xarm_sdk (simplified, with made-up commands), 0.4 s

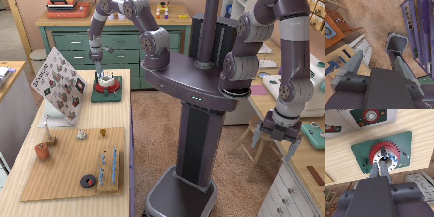R -20 -640 973, -1 -1 -100, -81 -58 1, 10. L 271 387 1155, 0 0 -100, 0 -100 0, 94. Base. Camera 924 372 1738, -68 -40 -62, -53 85 3
right.set_servo_cartesian([-19.9, -640.0, 973.5, 179.5, -0.1, -54.5])
right.set_gripper_position(92)
left.set_servo_cartesian([271.2, 387.3, 1154.5, -179.9, 0.0, 0.0])
left.set_gripper_position(850)
base.move(0.0, 0.0, 0.0)

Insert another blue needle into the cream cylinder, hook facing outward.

right.set_servo_cartesian([52.4, -558.8, 991.1, 179.9, -0.3, -70.7])
left.set_servo_cartesian([272.0, 388.2, 1154.1, -180.1, 0.1, 0.0])
